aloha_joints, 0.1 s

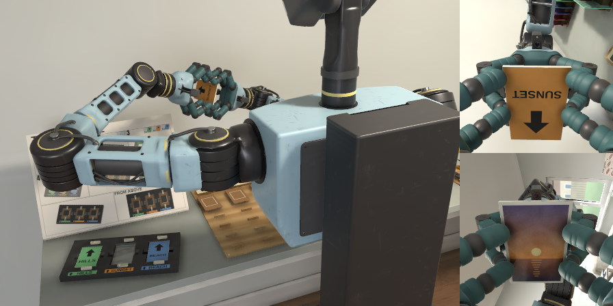R joints 59 -2 -42 50 -36 77 -84, 505 133 370, -35 86 37, -14 34 -93, 39, tips 19 -28 113, 19 27 113, -19 27 113, -19 -28 113. L joints 92 74 -79 116 134 -41 -40, 489 120 368, 34 -87 -36, -14 34 -93, 44, tips 19 30 114, 19 -30 115, -19 -30 114, -19 30 114. Torso joints 698. Base. Camera -619 423 726, 86 -27 -42, -32 -95 -5
[1.602, 1.292, -1.383, 2.028, 2.339, -0.713, -0.705, 0.40, 0.019, 0.030, 0.114, 0.019, -0.030, 0.115, -0.019, -0.030, 0.114, -0.019, 0.030, 0.114, 1.034, -0.032, -0.725, 0.881, -0.621, 1.338, -1.472, 0.35, 0.019, -0.028, 0.113, 0.019, 0.027, 0.113, -0.019, 0.027, 0.113, -0.019, -0.028, 0.113, 0.698, 0.000, 0.000, 0.000]

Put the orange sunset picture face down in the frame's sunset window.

[1.599, 1.285, -1.386, 2.030, 2.331, -0.704, -0.700, 0.39, 0.019, 0.030, 0.115, 0.019, -0.029, 0.115, -0.019, -0.028, 0.114, -0.019, 0.028, 0.114, 1.034, -0.033, -0.725, 0.881, -0.621, 1.338, -1.472, 0.22, 0.019, -0.025, 0.112, 0.019, 0.024, 0.112, -0.019, 0.024, 0.112, -0.019, -0.024, 0.112, 0.698, 0.000, 0.000, 0.000]
